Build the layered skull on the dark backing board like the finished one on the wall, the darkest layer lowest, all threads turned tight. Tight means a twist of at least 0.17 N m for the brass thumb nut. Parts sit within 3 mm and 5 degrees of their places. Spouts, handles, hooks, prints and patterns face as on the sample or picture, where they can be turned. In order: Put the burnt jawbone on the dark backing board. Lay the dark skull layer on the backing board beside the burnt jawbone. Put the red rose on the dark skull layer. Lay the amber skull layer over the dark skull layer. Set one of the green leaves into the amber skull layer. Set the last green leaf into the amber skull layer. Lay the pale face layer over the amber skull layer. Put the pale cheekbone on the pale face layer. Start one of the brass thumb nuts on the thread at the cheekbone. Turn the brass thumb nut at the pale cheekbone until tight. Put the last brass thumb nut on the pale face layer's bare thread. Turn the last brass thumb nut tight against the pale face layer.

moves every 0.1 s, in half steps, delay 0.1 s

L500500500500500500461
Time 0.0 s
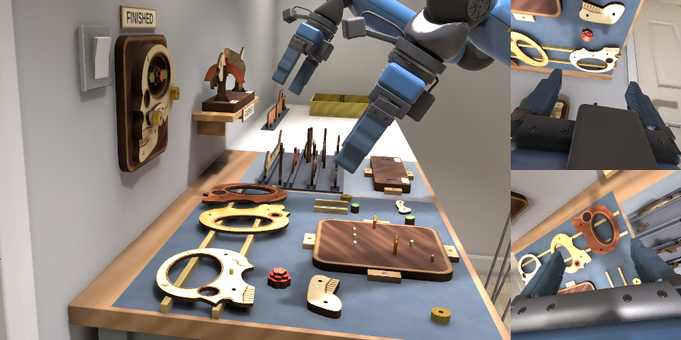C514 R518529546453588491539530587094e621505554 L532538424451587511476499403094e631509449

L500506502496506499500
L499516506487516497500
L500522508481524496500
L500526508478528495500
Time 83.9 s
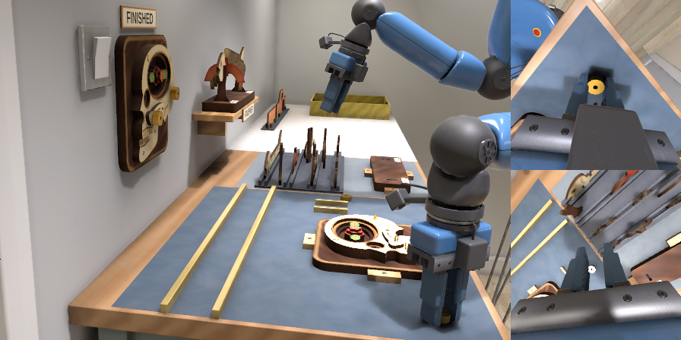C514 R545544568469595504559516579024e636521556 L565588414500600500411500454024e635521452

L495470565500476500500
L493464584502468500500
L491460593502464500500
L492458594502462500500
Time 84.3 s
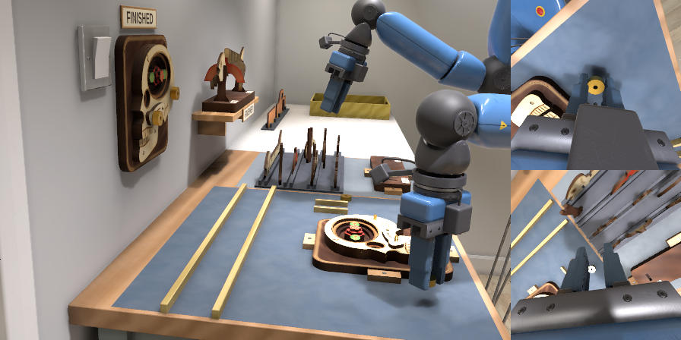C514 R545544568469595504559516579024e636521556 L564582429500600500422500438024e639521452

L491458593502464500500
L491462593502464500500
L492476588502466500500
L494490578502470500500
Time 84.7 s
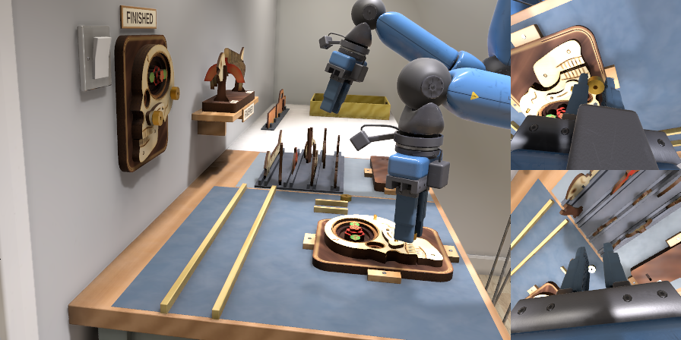C514 R545544568469595504559516579024e636521556 L562573449500600500442500419024e642521449

L494508551500480500500
L497522523500490500500
L499516506
L500506500
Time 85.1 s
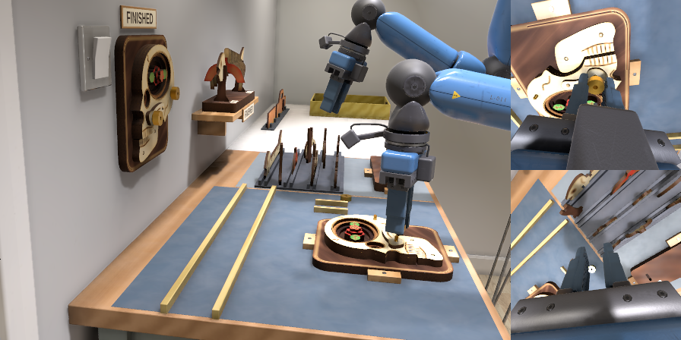C514 R545544568469595504559516579024e636521556 L561576459501600500453500412024e640521447

hold
hold
L500502500
L500504500
L500508500
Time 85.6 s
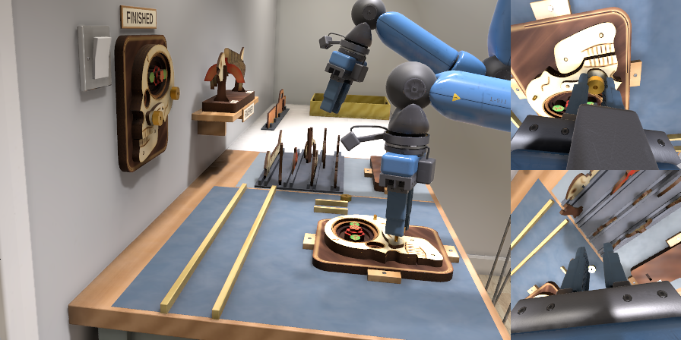C514 R545544568469595504559516579024e636521556 L561577458500600500453500412024e640521447

L500510500
L500508500
L500506500
L500504500
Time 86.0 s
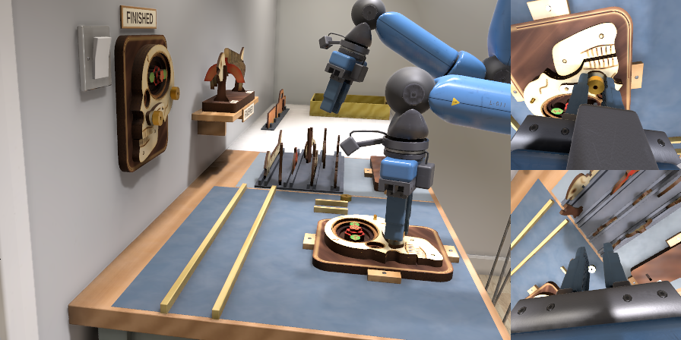C514 R545544568469595504559516579024e636521556 L561578459500600500453500412024e640521447

hold
hold
L500502500500544502500
L500502500500590502500
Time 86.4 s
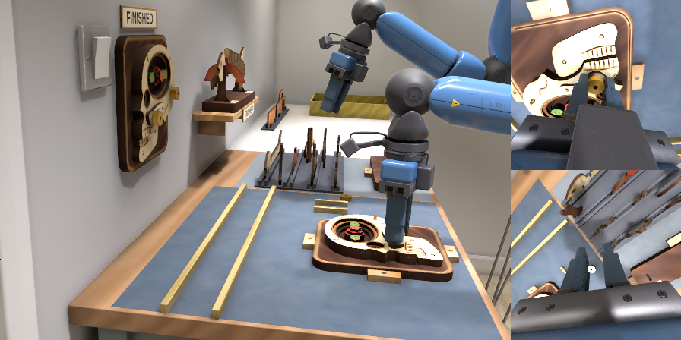C514 R545544568469595504559516579024e636521556 L561579459500600500441500419024e640521447

L500502500500606500500
L500500500500606500500
L500500500500608500500
L500500500500608500500
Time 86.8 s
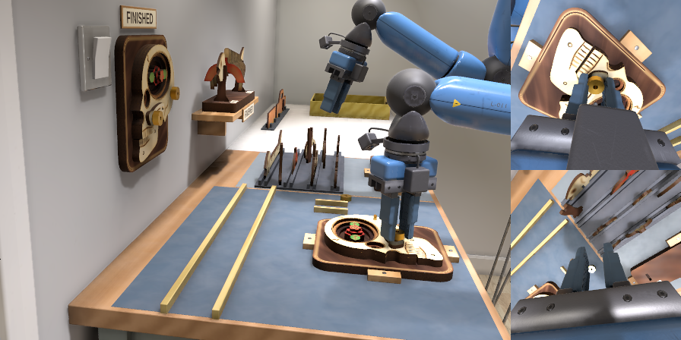C514 R545544568469595504559516579024e636521556 L561579459500600500403500477024e640521447

L500500500500606500500
L500500500500606500500
L498500500500606500500
L498500500500606500500
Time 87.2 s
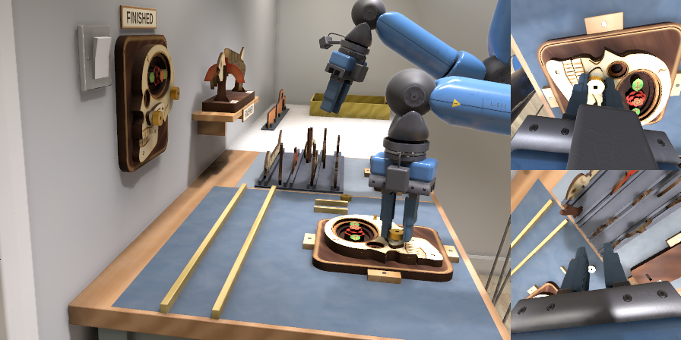C514 R545544568469595504559516579024e636521556 L561579459500600500423500564024e640521447

L498500500500606502500
L498500500500606502500
L498500500500606500500
L498500500500606500500
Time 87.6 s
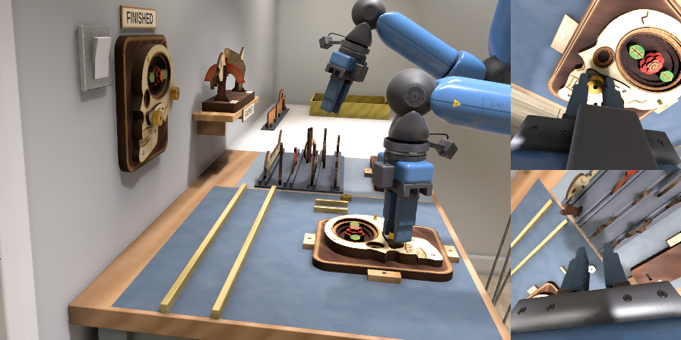C514 R545544568469595504559516579024e636521556 L561579459500600500483500599024e640521447

L498500500500606502500
L498500500500606502500
L498500500500606500500
L498500500500606500500
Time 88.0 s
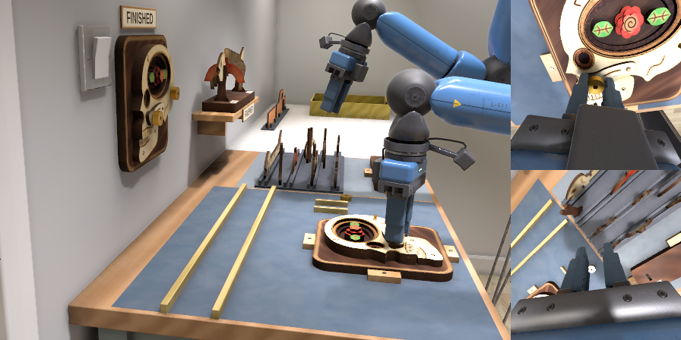C514 R545544568469595504559516579024e636521556 L561579458500600500560500580024e640521447

L498500500500606500500
L498500500500606500500
L498500500500606502500
L498500500500606500500
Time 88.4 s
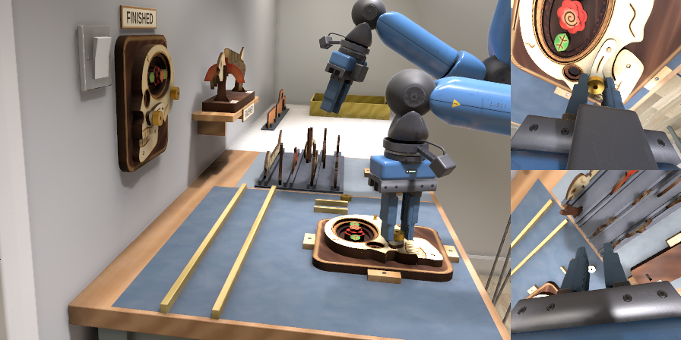C514 R545544568469595504559516579024e636521556 L561579458500600500599500511024e640521447

L498500500500606500500
L498500500500606502500
L500500500500606502500
L500500500500606500500
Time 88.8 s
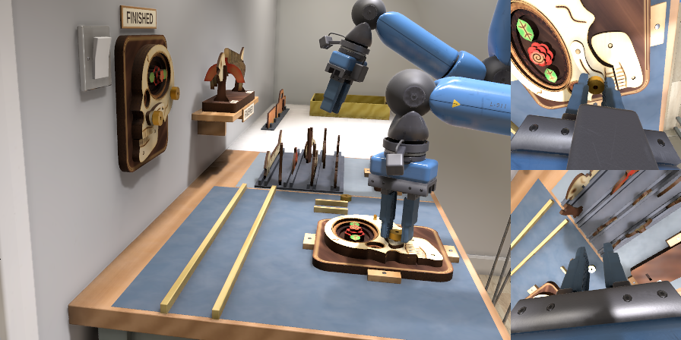C514 R545544568469595504559516579024e636521556 L561579458500600500576500435024e640521447

L500500500500606500500
L500500500500600500500
L500500500500560500500
L500500500500520500500
